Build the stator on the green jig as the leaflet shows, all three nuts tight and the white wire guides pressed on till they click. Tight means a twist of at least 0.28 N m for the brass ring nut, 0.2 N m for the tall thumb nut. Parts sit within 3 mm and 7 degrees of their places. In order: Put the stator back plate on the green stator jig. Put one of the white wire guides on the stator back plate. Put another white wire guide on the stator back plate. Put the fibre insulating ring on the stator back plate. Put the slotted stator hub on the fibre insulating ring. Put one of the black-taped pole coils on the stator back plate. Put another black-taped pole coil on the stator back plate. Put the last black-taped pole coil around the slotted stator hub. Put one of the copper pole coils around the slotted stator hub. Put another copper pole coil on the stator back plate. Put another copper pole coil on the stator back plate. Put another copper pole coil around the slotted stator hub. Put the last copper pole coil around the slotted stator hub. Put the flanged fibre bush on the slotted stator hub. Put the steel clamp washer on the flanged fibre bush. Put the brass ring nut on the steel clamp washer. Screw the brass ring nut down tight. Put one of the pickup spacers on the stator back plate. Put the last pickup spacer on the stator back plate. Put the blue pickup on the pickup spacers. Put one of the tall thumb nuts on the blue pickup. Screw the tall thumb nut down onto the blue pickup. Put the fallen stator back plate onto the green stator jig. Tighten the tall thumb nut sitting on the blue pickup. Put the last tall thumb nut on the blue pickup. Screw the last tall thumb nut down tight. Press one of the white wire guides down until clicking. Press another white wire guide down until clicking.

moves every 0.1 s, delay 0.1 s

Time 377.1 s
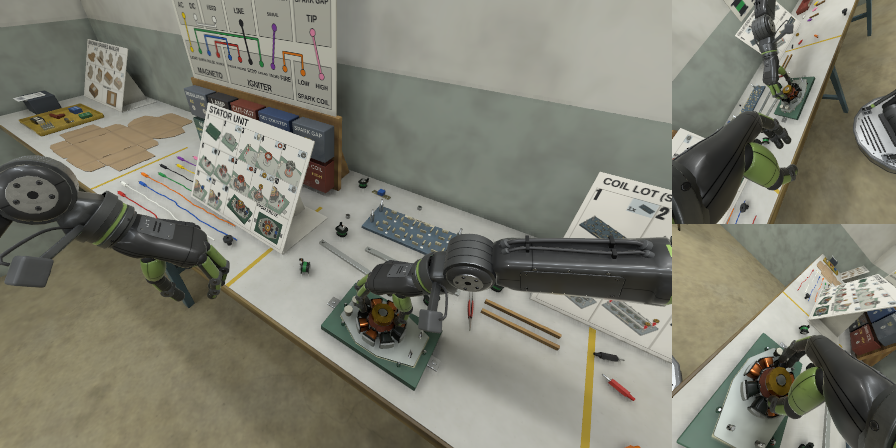C541 R524627330500600500414499552052t515513624i524580626m506581625r490540566l478539560e609552287 L448592320500600500404500474033t515477624i524430625m506429625r490460566l478461559e372554264 E506541

Rt500499500i500495500m500495500
Ri500494500m500496500
Ri500494500m500496500
Ri500494500m500496500
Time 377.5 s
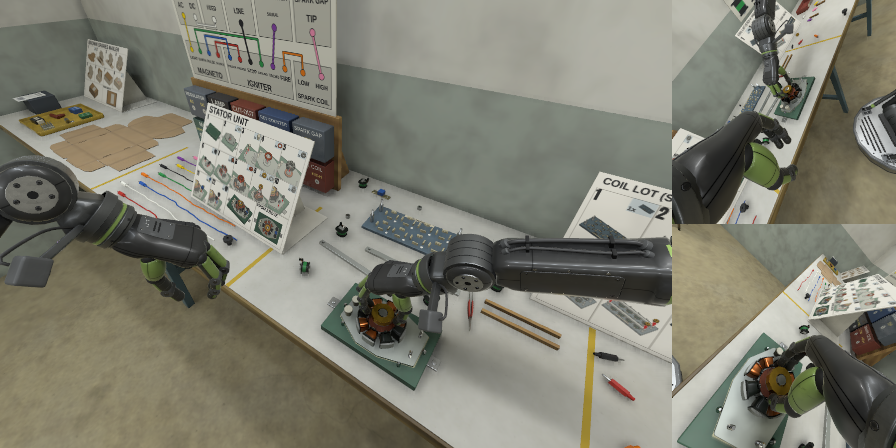C541 R524627330500600500414500552044t515515624i524573626m506574625r490540566l478539560e609552287 L448592320500600500404500474033t515477624i524430625m506429625r490460566l478461559e372554264 E506541

Ri500494500m500496500
Ri500499499m500496500
Ri500500499m500495500
Rt500507500i499495499m500498500
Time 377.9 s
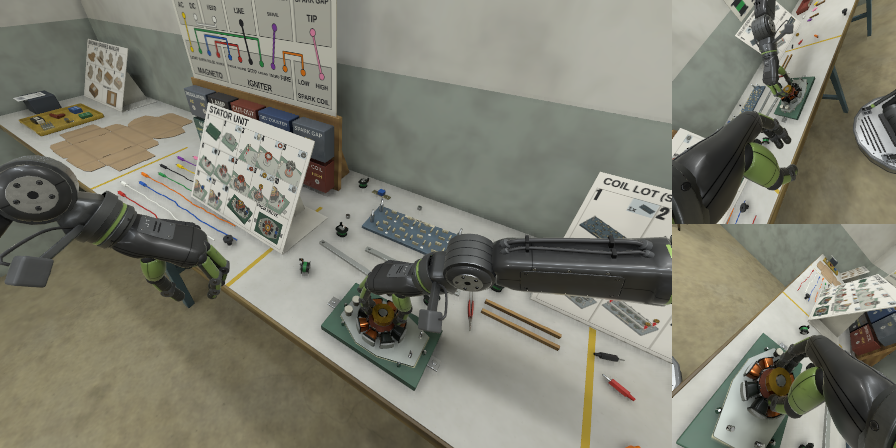C541 R524627330500600500414499552040t515514624i524569626m506569625r490540566l478539560e609552287 L448592320500600500404500474033t515477624i524430625m506429625r490460566l478461559e372554264 E506541

Rt501519497i499489498m500493497r500500498l501500498
Rt502525495i498486497m500490496r500500497
Rr500500497l501500497
Rt501524495i498485496m500488496r500500497
